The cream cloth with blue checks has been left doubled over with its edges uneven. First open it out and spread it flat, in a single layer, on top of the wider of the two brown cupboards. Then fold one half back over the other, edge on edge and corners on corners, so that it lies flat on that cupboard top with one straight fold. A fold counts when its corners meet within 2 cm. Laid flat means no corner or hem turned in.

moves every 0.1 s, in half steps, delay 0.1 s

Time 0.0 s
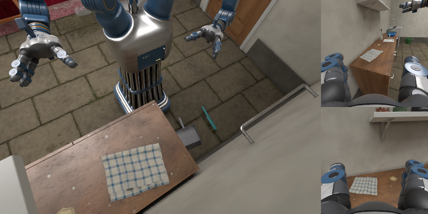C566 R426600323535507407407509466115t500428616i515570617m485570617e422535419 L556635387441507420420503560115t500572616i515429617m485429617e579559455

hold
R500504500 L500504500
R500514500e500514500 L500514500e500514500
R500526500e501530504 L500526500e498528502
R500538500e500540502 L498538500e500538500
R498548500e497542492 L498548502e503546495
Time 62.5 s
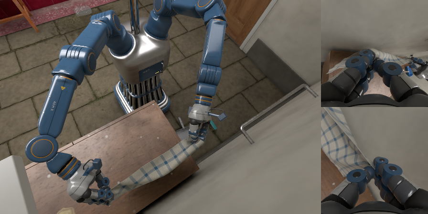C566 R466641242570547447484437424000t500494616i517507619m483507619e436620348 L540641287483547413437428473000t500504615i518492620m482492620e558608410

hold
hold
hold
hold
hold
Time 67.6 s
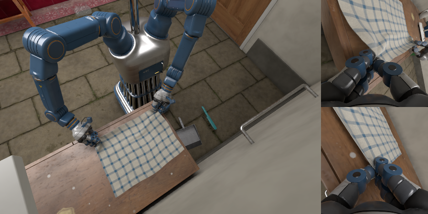C566 R432709297572550451489439421000t500494616i517507619m483507619e408614359 L509706340460564434427435481000t500504615i518492620m482492620e545602407

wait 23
Rt500510494m502493497 Lt500494495m503507496
Rt500499499i498502500m502501500 Lt500503499i497499499m503499499
R498500502t500485501i498517501m502516501 L498500502t500519502i497484500m503484500
Rt500474500i498525498m502524498 Lt500528502i497477499m503478499
Rt500474500i498522497m502525497 Lt500528502i498475498m502475498
Rt500483499i499518498m501518498 Lt500518500i499482498m501482498
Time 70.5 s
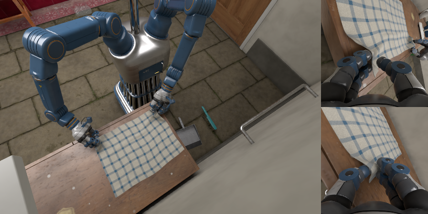C566 R432709298572550451489439422015t500480617i516518619m484518619e408614359 L508706340460564434427435481017t500520616i516481619m485481619e545602407

R500498500t500489499i500512499m500512499 Lt500510499
Lm500495500
hold
hold
hold
R498500502t500498500
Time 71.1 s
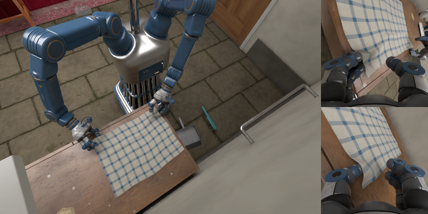C566 R432709297572550451489439422044t500467616i515533617m485533618e408614359 L508706340460564434427435481044t500534616i515467617m485467617e545602407

R496500503t500497500 L498498502
Le504500501
R496500503 L499500504
R496500503 L501500504
R496500503 L501500504
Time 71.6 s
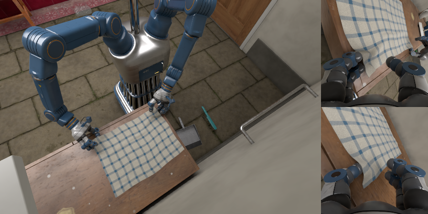C566 R431708298572550451489439421045t500466616i515533617m485533618e408614359 L508706340460564434427435480045t500534616i515467617m485467618e545602407

R496500503
R496500503 L500498502
L501498504
R496500503 L501498506
R491500505t500498501 L505498509
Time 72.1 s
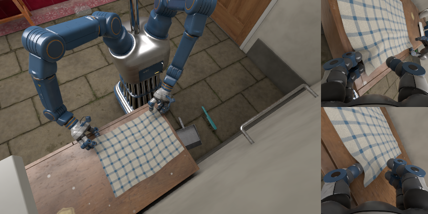C566 R430708298572550451489439421045t500466616i515533617m485533618e408614359 L508706341460564434427435480045t500534616i515467617m485467618e545602407

R483498511 L509498517
R478496515 L512496525
R474494516 L515494530
R472494516 L517494532
R474490516t500501500 L519492530500502498500
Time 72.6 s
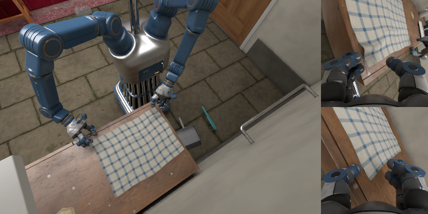C566 R425708302572550451489439421047t500464616i515533617m485533618e406613361 L511705347460564434427435481045t500534616i515467617m485467618e547599410

R479482511501498506500 L518484524501504492500
R484470504504496512500 L516472514500506486500
R497454494507496517500 L514460498501512478500
R510442484509494523500 L512454484502516471500
R517440479510494525500 L510452474503516467500
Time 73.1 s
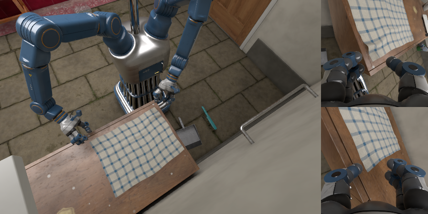C566 R421699303567559455498441419046t500465616i515533617m485533618e408606364 L516697350465570437417446486045t500534616i515467617m485467618e547592417

R519448475510494527500 L508456473503516467500
R519466475510494525500 L504470473504522473500
R521482475507494523500 L504486473507528479500
R522492472507494521500 L508496471508530483500e601558497
R522498470509494521500 L507496469506530483500e586566491
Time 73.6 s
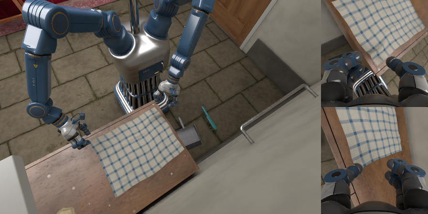C566 R427689296553577465516450415046t500465616i515533617m485533618e419595367 L518690343472580447405470504045t500534616i515467617m485467618e551589422

R522502470509494521500 L502498469506532483500e562566485
R522504470507494521500 L500500470508532485500e539560478
R522504472507494521500 L500504470508532485500
R522502472507496521500 L500504470508532483500
R522502470507496521500 L502504469508530483500
